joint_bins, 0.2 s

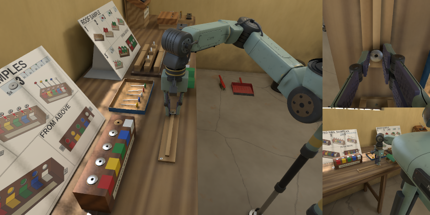R joints 48 104 -77 116 -72 95 -39, 636 90 34, 0 0 -100, 95 32 0, 22. Torso joints 577. Base. Camera 438 604 479, 34 -71 -62, -90 -44 1

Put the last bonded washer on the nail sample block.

128 129 129 127 129 128 128 41 128 128 128 128
